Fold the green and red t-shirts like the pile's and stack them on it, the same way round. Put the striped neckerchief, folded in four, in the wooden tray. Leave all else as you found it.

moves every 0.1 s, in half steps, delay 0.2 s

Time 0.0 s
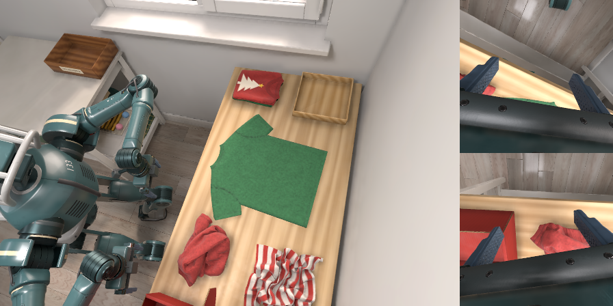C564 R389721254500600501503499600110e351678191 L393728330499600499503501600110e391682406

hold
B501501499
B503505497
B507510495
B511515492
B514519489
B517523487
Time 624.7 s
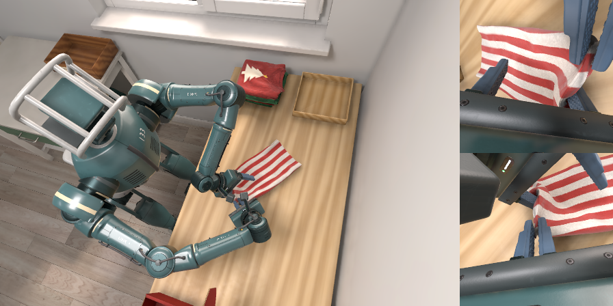C564 R469744312462570560585500553008e418702258 L477750329562577515433562458084e473670379

R497508498 L488502511508492506500
R497506498 L490502510507492505500
R498506499 L493502507505494503500
R498504499
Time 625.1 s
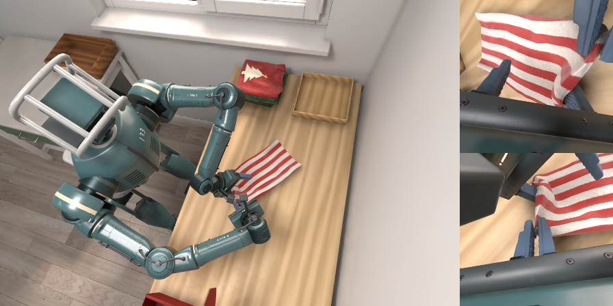C564 R469746312462570560585500553008e418703258 L475750331557578523433561458076e473671378

L499500502
hold
hold
hold
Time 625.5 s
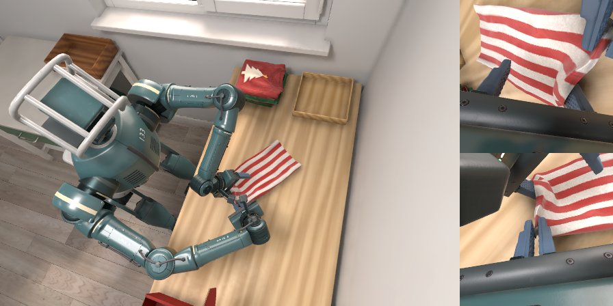C564 R468746311462570560585500553008e418703257 L474750332556579527433561458076e473671377

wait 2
L499500502502500501497
L495500504
L494500505502498501500
L493500507502498501496
L492500509502498501500
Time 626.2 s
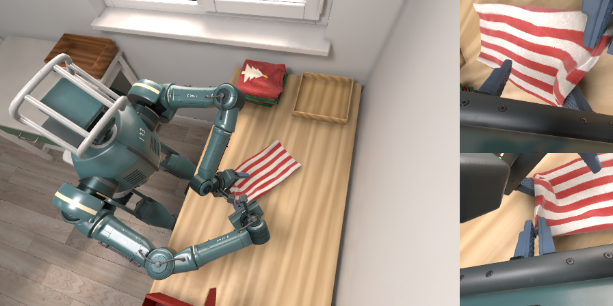C564 R468746311462570560585500553008e418703257 L473750333555579527433561458073e473671377

R501500498 L492500511502498501497
R501500498498500499500 L492498511503498502500
L490498510504498501497
L490498510504498501500
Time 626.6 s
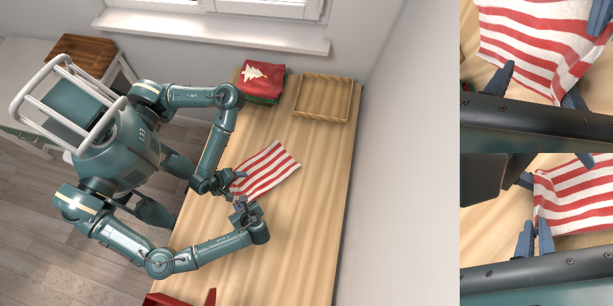C564 R469746311462570560585500553008e418703258 L472750335554579529433561458066e473671378

L490500510502498501500
L492500509502498501500
L493500507502498501497
L495500507502498501500
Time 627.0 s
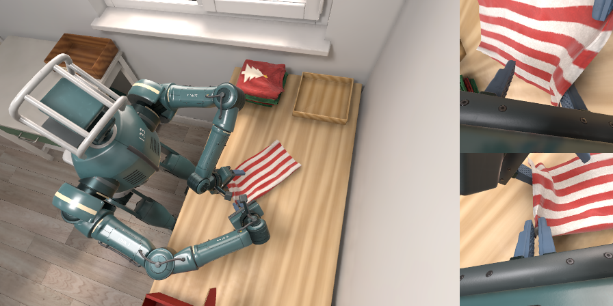C564 R469746311463571560585500553008e418703257 L470750337553579532433562458063e473671378

R502500501 L497500505
hold
R500500500
hold
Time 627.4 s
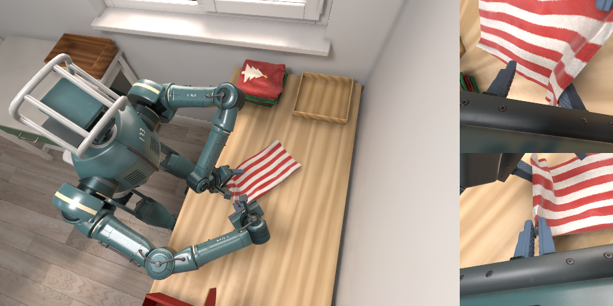C564 R469746311463571560585500553008e418703258 L469750338552579533433562458060e473671378

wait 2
L498500499500500500490
L495502497500500500480
L492504494
L492506494500500500483
L492508494
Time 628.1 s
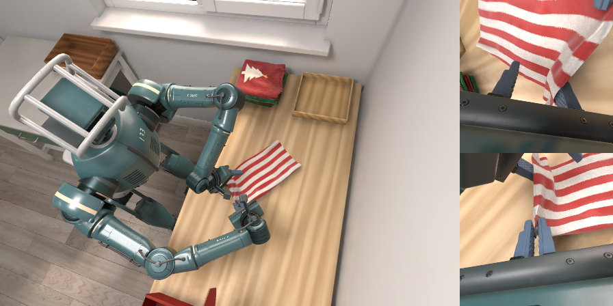C564 R469746311463571560585500553008e418703258 L468750338552579533433562458047e473671377

L493508495500500500490
L493508495
L493506495500500500491
L493506495
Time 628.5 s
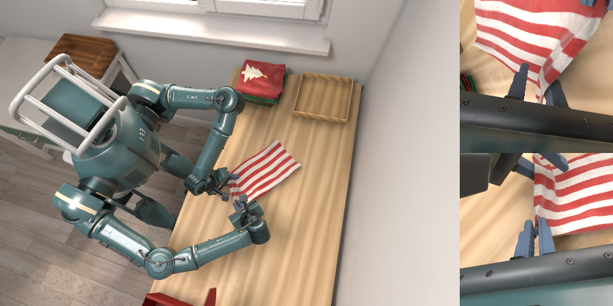C564 R469746311463571560585500553008e418703258 L466752337552579533433562458022e473672375

L493506495500500500495
L495506497
L495504497
hold
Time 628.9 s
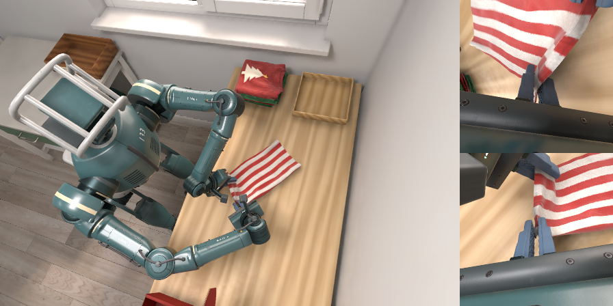C564 R469746311463571560585500553008e418703258 L465753336552579533433562458006e472674373

hold
L500502500500500500495
hold
hold
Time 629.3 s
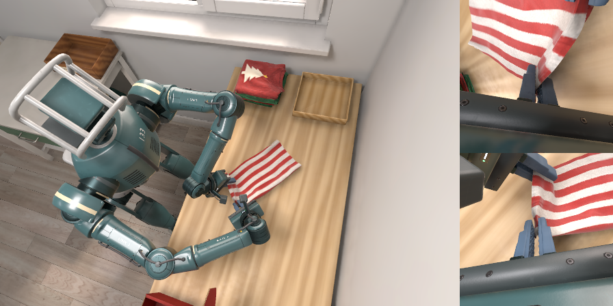C564 R469746311463571560585500553008e418703258 L464754335552579533433562458006e472674373

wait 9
R502494501e500490500 L500492500499500502500
R505484503501500498500 L502484501497500505500
R508474506 L503476502495498507500
R510468507501502498500 L503470502495498507500
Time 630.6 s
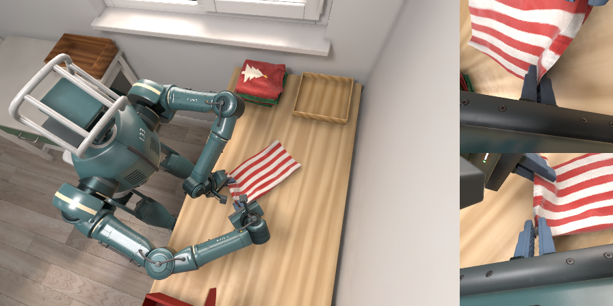C564 R469746311462571560585500553008e418702258 L464753335552579533433561458002e472674373

R511464505502502497500 L503462502496498509500
R510460507502502497500 L505458503495498511500
R511458508502502497500 L505458503495498511500
R511458508502502497500 L504458505493498510500
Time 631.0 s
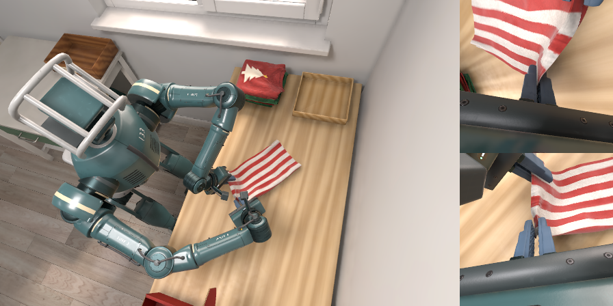C564 R471740312464571561585498552008e419699258 L465747336547583531430556455002e473670379

R511458508502502497500 L505458503493498510500
R511458508502502497500 L505458503495498511500e497476532
R511464508 L505462503496498509500
R508470506501502498500 L503468502495498507500
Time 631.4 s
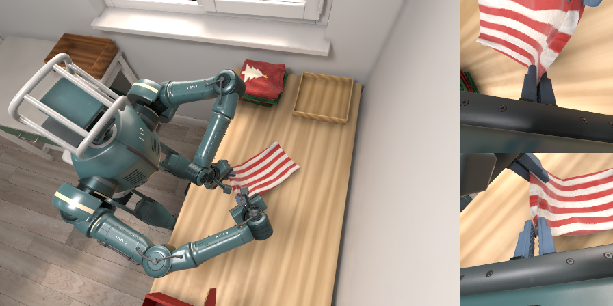C564 R473731314467571562586495551008e420695259 L466738336540588527427548452002e474666387

R507478505 L503478502497498505500
R504484501 L502486501
R502492501501500498500 L500494500499500502500
L500498500
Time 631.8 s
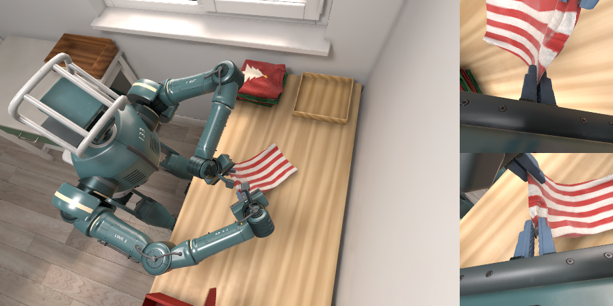C564 R475724315469571563586493550008e421692260 L467731337535590525425543450002e473662392

hold
hold
hold
hold
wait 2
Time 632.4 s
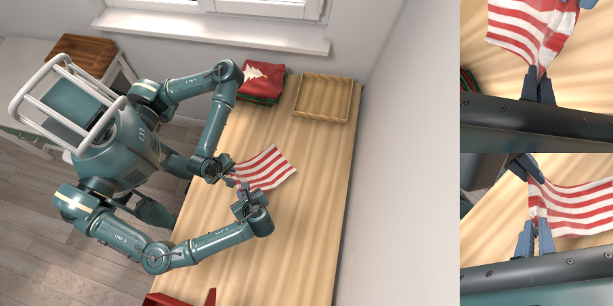C564 R475723315469571564586492550008e421691260 L467730337534591525425542450002e473662393

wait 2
R502498501 L500498500
R505490503500502500500 L503490502
R508478506501504498500 L507480505500500503500
R513466509501504498500 L511466508499502504500
R516456511504506498500 L515456510499502504500
R521448512502508497500 L518450510499502504500
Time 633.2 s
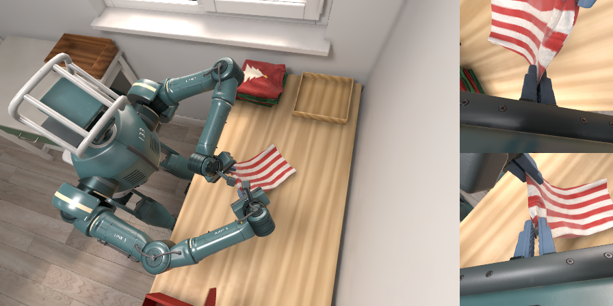C564 R477720316471570565587492548008e421690261 L468727338533591525424541450002e473661394

R524446512503510495500 L520446509501502506500
R525444513503510495500 L522446510500504507500e488476528
R525446513505510496500 L525446513500504507500e480462525
R524446512504508498500 L525448510501504506500e482466522
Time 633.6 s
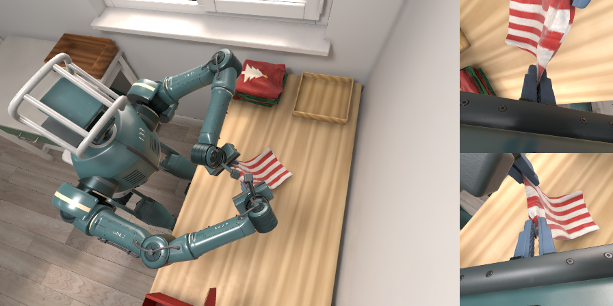C564 R481709319477570568590488543008e422685264 L472716340530592524421538451002e472658400

R523450509502508497500 L526448508499504504500e487478518
R523452509503508495500 L527452507498502506500e487480515
R523454506503510495500 L527454507500504507500e482474512
R524456504503512495500 L527454507501506506500e484476509
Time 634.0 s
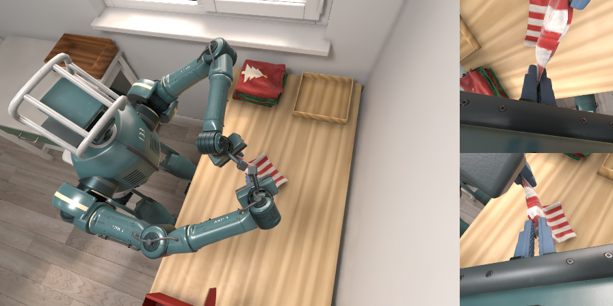C564 R486698321483568571592485537008e424679270 L478705342526594523418534454002e469651404

R525456503503514495500 L530456506500510503500e484476506
R526454501502518497500 L533456506502512501500e482474505
R526454501502522497500 L534456504503514500500e486480502
R527454499502522494500 L535454502503516500500e488484499
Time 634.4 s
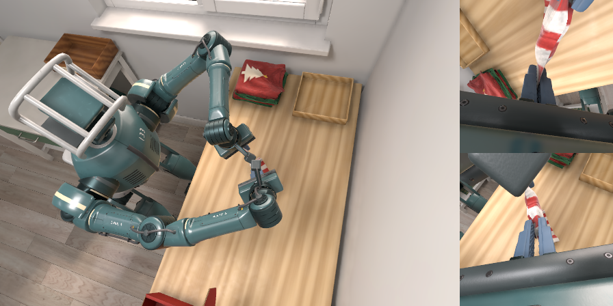C564 R492688322492567574594481528008e425673275 L484695343524595522415531458002e465646407

R527456497502522494500 L538454502502518501500e482478497
R526456498503522495500 L539456503502518501500e485480494
R527458497503522495500 L540456501503516500500
R527460497502520494500 L542460500503516500500
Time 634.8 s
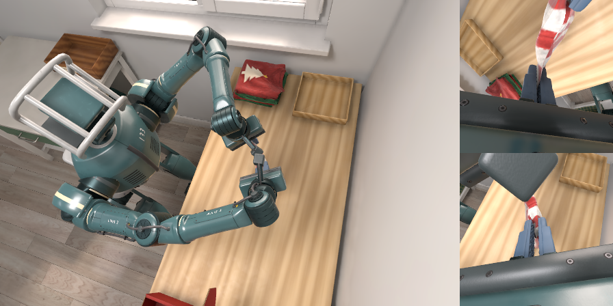C564 R497678321506566575597478512008e424668276 L492685344526594520410531469002e462642407

R528464498502520494500 L542464500502518501500
R527468497503522495500 L540468501502518501500
R526474498503522495500 L540472499503516500500
R524480497503522495500 L538480497503516500500
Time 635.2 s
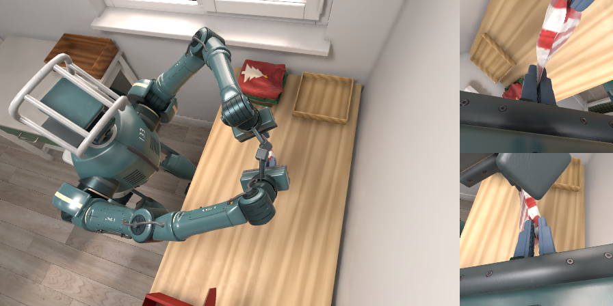C564 R503670321520564574596474497008e423664278 L500677344528594518407531481002e461641404

R523484499502522494500 L538486497503518500500
R522490500501522496500 L536490498503518500500
R520494499500522497500 L534494497501518498500
R519496501500522497500 L534496497501520498500
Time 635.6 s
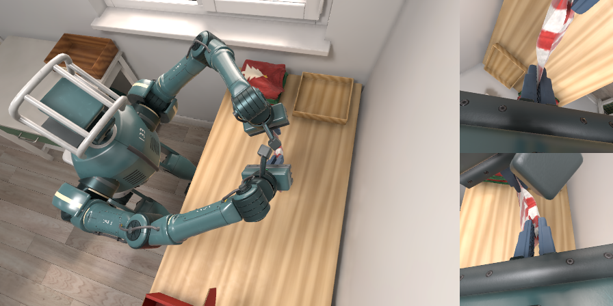C564 R508666320534562571594470481008e421662274 L509673343530594516405531494002e462641401

R519496501500522497500 L534496497501520498500
R519496501500522497500 L534496497501520498500
R518496498501522496500 L532496496501520498500
R517496500501522496500 L531498497501520498500
